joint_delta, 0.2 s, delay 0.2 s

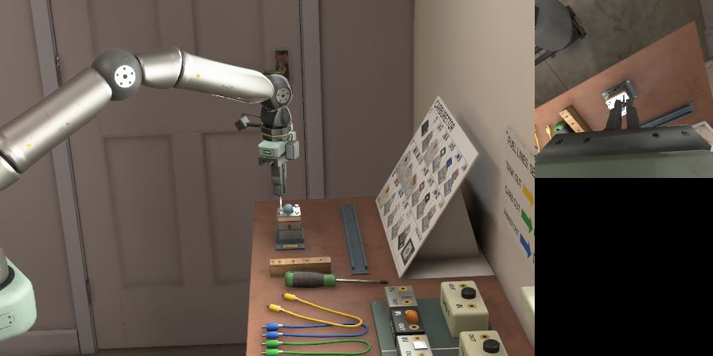R joints -2 58 -8 54 8 68 52, 730 -24 120, 0 0 -100, 85 53 0, 8. Torso joints 579. Base. Camera -308 -1557 845, 51 78 -35, 82 -56 -5

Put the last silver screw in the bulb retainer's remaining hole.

R500502500501500498500497 B500500500
